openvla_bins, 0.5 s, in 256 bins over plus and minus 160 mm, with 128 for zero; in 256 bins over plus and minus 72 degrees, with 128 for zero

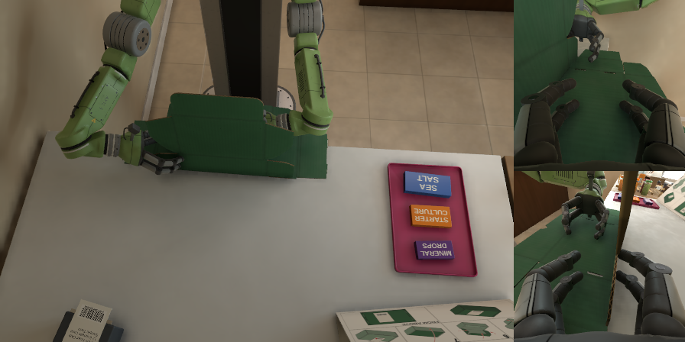R -218 -51 1158, 92 9 37, 14 82 -55, 53, tips 18 -34 147, 18 35 147, -18 32 146, -18 -35 147. L -83 -99 1201, -96 16 25, -4 -91 42, 67, tips 18 41 147, 18 -42 147, -18 -40 147, -18 41 147. Base. Camera 1932, -1 -43 -90

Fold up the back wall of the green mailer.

128 155 122 163 135 138 106 128 128 128 128 128 127 128 131 128 128 128 128 128 128 128 128 128 128 134 128 128 128 128 128 128 128 127 128 128 128 128 128 128 128
